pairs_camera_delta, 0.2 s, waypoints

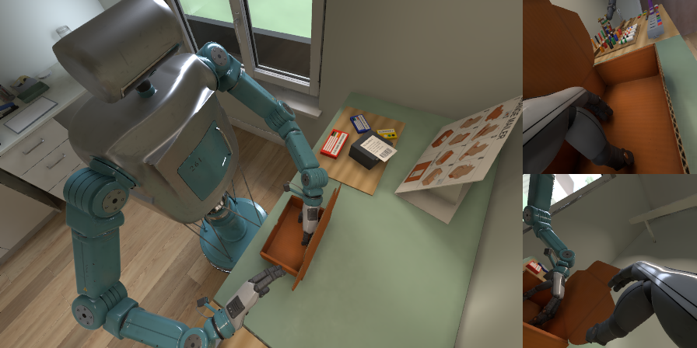R 28 286 630, 74 -8 67, 36 -79 -50, 79, tips 15 0 125, 21 93 126, 4 95 125. L 152 213 867, -8 58 81, -9 -82 57, 68, tips 17 -3 124, 21 -87 126, 5 -85 124. Base. Camera 1638, -15 -53 -84

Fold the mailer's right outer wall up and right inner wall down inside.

R: position x=-3 y=+3 z=-17 rotation rx=+12.2 ry=+0.2 rz=-2.9 grip=-1 thumb thumb_x=+0 thumb_y=+0 thumb_z=+0 index index_x=+0 index_y=+0 index_z=+0 middle middle_x=+0 middle_y=-1 middle_z=+0 | L: position x=+1 y=+4 z=+12 rotation rx=-0.1 ry=+0.0 rz=+0.1 grip=-2 thumb thumb_x=-2 thumb_y=-3 thumb_z=+0 middle middle_x=-1 middle_y=-3 middle_z=+1 | base forward=+0 left=+0 turn_left=+0.0
